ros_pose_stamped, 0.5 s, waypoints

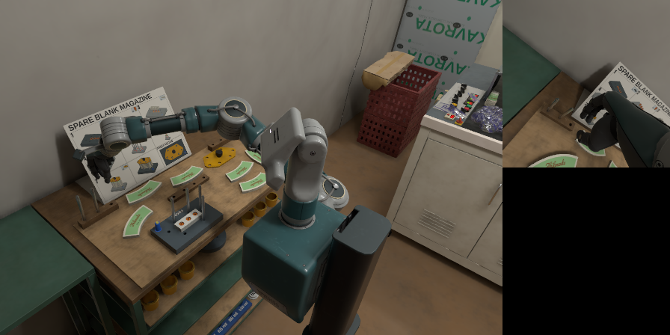R 666 108 197, -1 -1 -100, 100 -2 -1, 21, tips 15 29 125, 24 65 125, 6 65 125, -10 41 65, -21 40 58. Base. Camera -206 537 936, 47 -64 -61, -78 -62 5
pose: {position: {x: 0.6655, y: 0.1085, z: 0.1969}, orientation: {x: -0.714, y: -0.700, z: 0.007, w: 0.000}}
gripper: {position: 0.0212}
thumb: {thumb_x: 0.0147, thumb_y: 0.0286, thumb_z: 0.1246}
index: {index_x: 0.0237, index_y: 0.0650, index_z: 0.1252}
middle: {middle_x: 0.0065, middle_y: 0.0647, middle_z: 0.1249}
ring: {ring_x: -0.0103, ring_y: 0.0407, ring_z: 0.0654}
little: {little_x: -0.0215, little_y: 0.0404, little_z: 0.0581}
base: {forward: 0.0000, left: 0.0000, turn_left: 0.000}

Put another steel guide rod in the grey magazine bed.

pose: {position: {x: 0.7098, y: 0.1361, z: 0.1671}, orientation: {x: -0.714, y: -0.700, z: 0.003, w: -0.003}}
thumb: {thumb_x: 0.0147, thumb_y: 0.0280, thumb_z: 0.1246}
index: {index_x: 0.0236, index_y: 0.0655, index_z: 0.1255}
middle: {middle_x: 0.0064, middle_y: 0.0647, middle_z: 0.1249}
ring: {ring_x: -0.0103, ring_y: 0.0402, ring_z: 0.0655}
little: {little_x: -0.0216, little_y: 0.0395, little_z: 0.0589}
base: {forward: 0.0000, left: 0.0001, turn_left: 0.000}
